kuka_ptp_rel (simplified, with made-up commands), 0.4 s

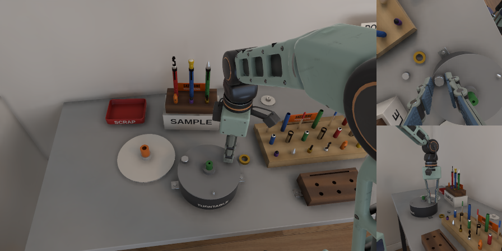R joints -13 15 -40 117 12 52 115, 401 -158 92, 0 0 -100, -51 86 0, 27. Torso joints 242. Base. Camera 183 225 695, 45 -47 -76, -73 -68 -2

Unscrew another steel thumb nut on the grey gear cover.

PTP_REL {A1 -1.56, A2 0.53, A3 -2.04, A4 -0.16, A5 0.96, A6 0.44, A7 12.55}
GRIP(15.2)
